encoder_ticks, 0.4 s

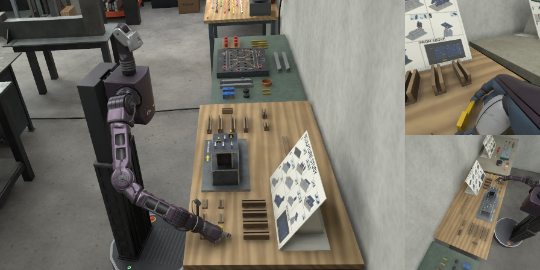R joints 14 52 -26 64 105 -21 4, 526 -384 13, 35 61 -71, 86 -51 -1, 32, tips 12 7 105, 12 67 105, 5 37 53, -8 34 48, -17 32 45. Torso joints 770. Base. Camera 806 -1489 1246, -24 80 -56, 97 24 -7
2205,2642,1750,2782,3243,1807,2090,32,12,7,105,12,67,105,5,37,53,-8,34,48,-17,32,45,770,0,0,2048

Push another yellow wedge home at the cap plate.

2204,2636,1755,2776,3245,1805,2080,17,13,22,104,14,53,103,5,37,53,-8,34,49,-17,32,45,770,0,0,2048
